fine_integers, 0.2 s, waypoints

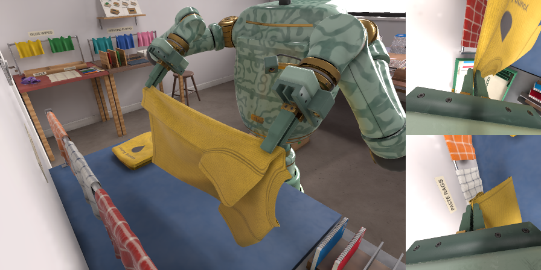R 512 -105 1160, 71 -3 -70, -70 3 -71, 3. L 519 326 1155, 71 -3 -70, -70 2 -71, 5. Base. Camera 813 526 1376, -52 -69 -50, -78 62 -4
51203,-10520,115976,-17207,17974,-7549,345,51948,32594,115464,-17314,17894,-7535,485,0,0,0

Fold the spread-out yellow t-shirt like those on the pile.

53191,-11443,116318,-17202,17854,-7576,30,53538,31758,115908,-17356,17830,-7533,645,-2,2,0
